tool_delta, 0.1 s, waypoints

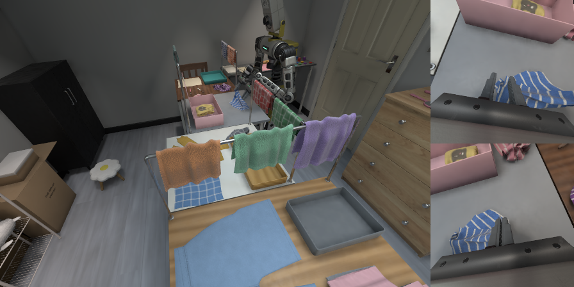R 155 686 1623, -60 79 -12, -20 0 98, 2. L 196 686 1423, -60 79 -13, -20 1 98, 26. Base. Camera 1583, -4 64 77, 100 6 0

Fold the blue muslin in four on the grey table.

R500500500500500500501 L500500500500499500500 B500500500
